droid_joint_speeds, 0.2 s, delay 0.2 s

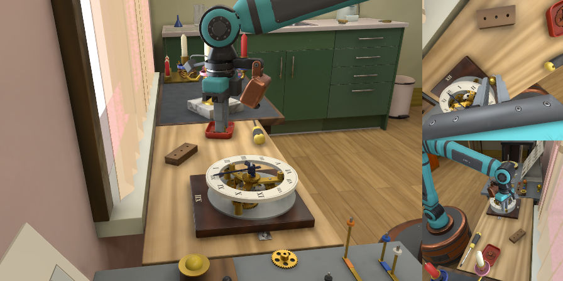R joints -12 9 97 0 74 -161, 728 141 125, 0 -1 -100, -13 -99 1, 16. Camera 548 897 417, 24 -89 -39, -97 -25 -3

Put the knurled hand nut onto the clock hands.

[-0.30, -0.10, 0.12, -0.01, -0.03, -0.07, 1.00]
